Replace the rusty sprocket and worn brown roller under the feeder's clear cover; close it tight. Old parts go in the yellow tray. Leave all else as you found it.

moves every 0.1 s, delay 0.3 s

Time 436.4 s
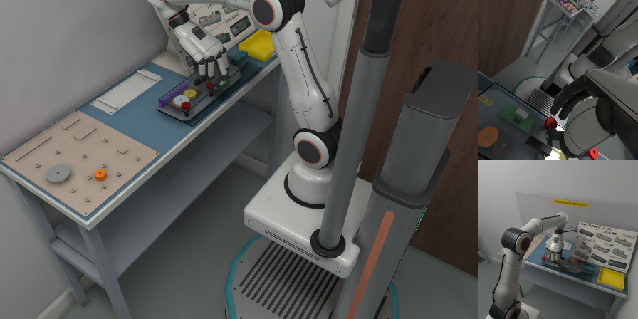C544 R474697543501600500585499447027t522544675i533592677m508592677r486557592l470556583e519610491

Rt499496501
hold
Rt499502500i500497500m500498500
Rt500508500i500491500m500492500
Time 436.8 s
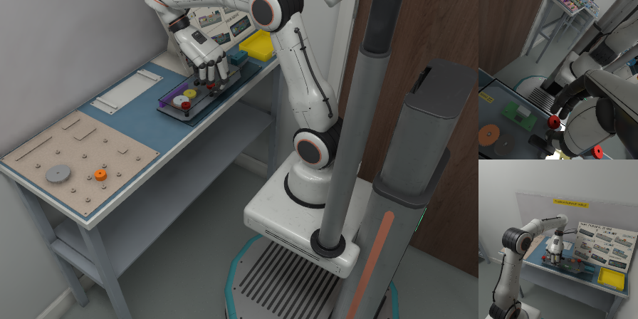C544 R474700543501600500585499447033t522540676i533594678m509594678r486557594l469556585e518610491

Rt500512500i500488500m500488500
Rt500501500i500499500m501500500
Rt500507497i500497498m500499498r500500498l501500498
Rt502519493i498491496m500495496r500500496l501500496
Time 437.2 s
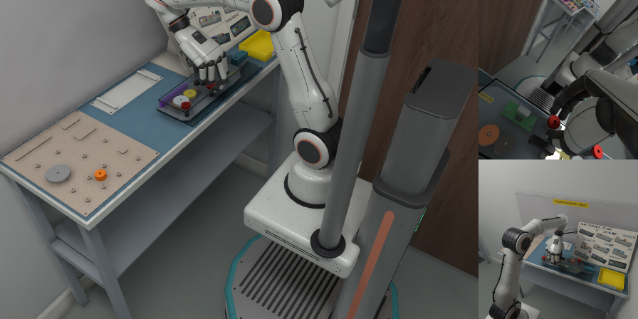C544 R474700543501600500585500447024t521544677i533589678m509589678r486557594l469556585e518610491

Rt503531489i498485495m499486494r500500496
Rt503530489i498485495r500500496l501501496
R502499499500498500500i498484495r500500496l501501496
R502499499500490500500t504529489m500489496r500500496
